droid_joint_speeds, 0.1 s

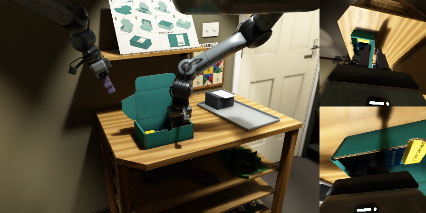R joints 48 16 -98 76 -47 -45 138, 408 -43 824, 24 -1 -97, 2 100 0, 25. L joints 78 51 -101 97 -56 5 43, 473 216 1033, -1 -36 -93, 100 -2 0, 22. Torso joints 775. Base. Camera -427 384 1308, 86 -36 -37, -40 -92 -3

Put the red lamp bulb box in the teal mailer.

[0.00, -0.01, 0.01, -0.01, -0.01, 0.00, 0.00, 0.61, 0.00, 0.00, 0.00, 0.00, 0.00, 0.00, 0.00, 0.76, 0.000, 0.000, 0.000, 0.00]
